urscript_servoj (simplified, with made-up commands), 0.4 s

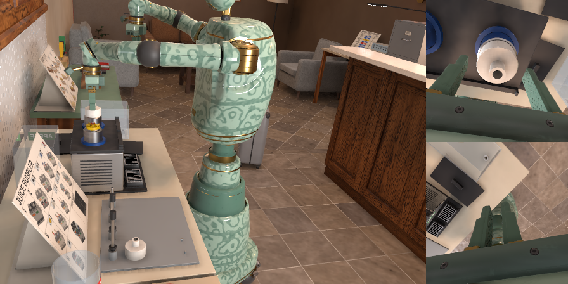R joints 123 80 -99 119 -123 129 -151, 360 -383 431, 0 1 -100, -57 -82 0, 14. L joints 95 -3 -100 51 126 -98 84, 555 -18 278, 0 0 -100, 1 -100 0, 78. Torso joints 373. Base. Camera 528 1486 762, -28 -88 -38, -96 26 10
right: servoj([2.1388, 1.3948, -1.7275, 2.0840, -2.1511, 2.2582, -2.6336])
right: rq_move(223)
left: servoj([1.6522, -0.0522, -1.7461, 0.8945, 2.1971, -1.7103, 1.4732])
left: rq_move(75)
set_torso([0.373])
set_base([0.000, 0.000, 0.0000])

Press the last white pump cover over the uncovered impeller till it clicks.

right: servoj([2.1343, 1.3941, -1.7286, 2.0852, -2.1499, 2.2519, -2.6283])
left: servoj([1.7366, 0.1264, -1.7602, 1.1273, 2.2582, -1.7350, 1.5274])
set_torso([0.375])
set_base([0.000, 0.000, -0.0001])
